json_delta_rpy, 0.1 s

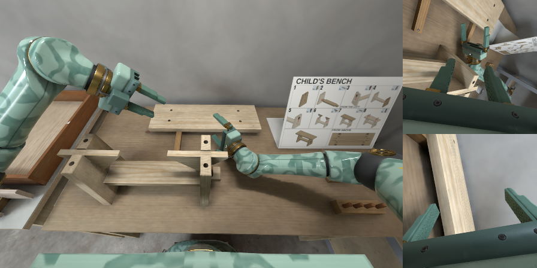R 561 -59 854, 86 50 -10, 12 0 99, 110. L 473 131 1047, 20 -68 -71, 18 -68 71, 48. Base. Head 0 52. Camera 157 0 1328, 61 0 -79, 0 -100 0

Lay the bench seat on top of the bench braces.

{"right": {"position": {"x": 5.6, "y": 1.0, "z": -4.3}}}
